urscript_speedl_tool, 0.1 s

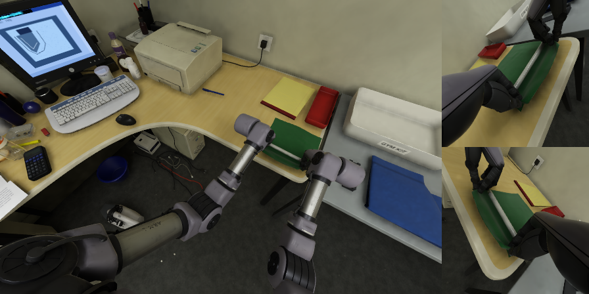R 356 648 299, 0 100 2, 2 -2 100, 0, tips 14 39 125, 21 51 126, 5 51 126, -11 47 122, -28 48 109. L 196 647 401, 2 100 1, -90 2 -44, 0, tips 14 -41 125, 21 -53 126, 5 -52 126, -11 -47 122, -28 -49 110. Base. Camera 676, 0 85 52, 100 0 0

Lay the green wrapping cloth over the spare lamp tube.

speedl(in_tool([-0.005, 0.005, -0.021, 0.00, 0.00, 0.00]), a=5) # right
rq_move(255) # right
set_thumb([0.000, 0.000, 0.000]) # right
set_index([0.000, 0.000, 0.000]) # right
set_middle([0.000, 0.000, 0.000]) # right
set_ring([0.000, 0.000, 0.000]) # right
set_little([0.000, 0.000, 0.000]) # right
speedl(in_tool([0.001, -0.007, -0.026, 0.12, 0.00, 0.08]), a=5) # left
rq_move(255) # left
set_thumb([0.000, 0.000, 0.000]) # left
set_index([0.000, 0.000, 0.000]) # left
set_middle([0.000, 0.000, 0.000]) # left
set_ring([0.000, 0.000, 0.000]) # left
set_little([0.000, 0.000, 0.000]) # left
set_base([0.000, 0.000, 0.00])
